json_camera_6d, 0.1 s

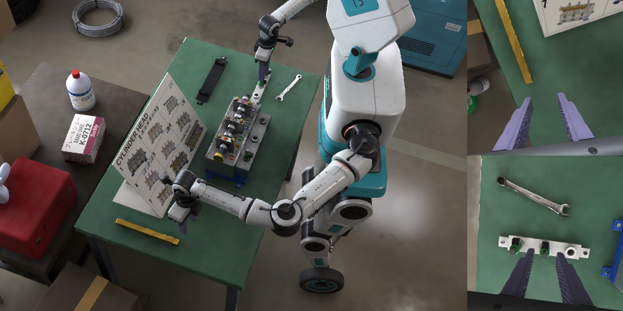R 119 -327 2195, -4 56 83, -35 77 -54, 38. L -147 222 1768, -4 55 83, 50 -71 49, 45. Base. Camera 2517, 4 -56 -83
{"right": {"position": [0.119, -0.327, 2.195], "rotation": [0.936, 0.309, -0.166, -0.349, 0.769, -0.535], "gripper": 0.038}, "left": {"position": [-0.147, 0.222, 1.768], "rotation": [-0.864, -0.436, 0.253, 0.502, -0.710, 0.494], "gripper": 0.045}, "base": [0.000, 0.000, 0.000]}

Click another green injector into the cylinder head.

{"right": {"position": [0.119, -0.325, 2.199], "rotation": [0.936, 0.312, -0.164, -0.350, 0.769, -0.534], "gripper": 0.038}, "left": {"position": [-0.147, 0.222, 1.768], "rotation": [-0.864, -0.436, 0.253, 0.502, -0.710, 0.494], "gripper": 0.045}, "base": [0.000, 0.000, 0.000]}
